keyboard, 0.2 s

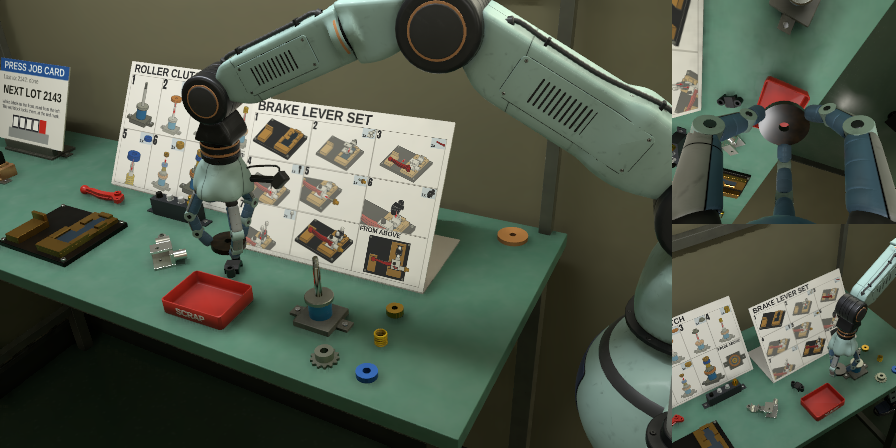R -214 563 936, -8 100 4, -58 -2 -81, 50, tips 0 -31 147, 29 18 146, -29 17 146. Base. Camera 714, -3 50 86, 100 7 0

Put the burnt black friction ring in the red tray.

> a37 f10 w10 i1 q4 j1 x15
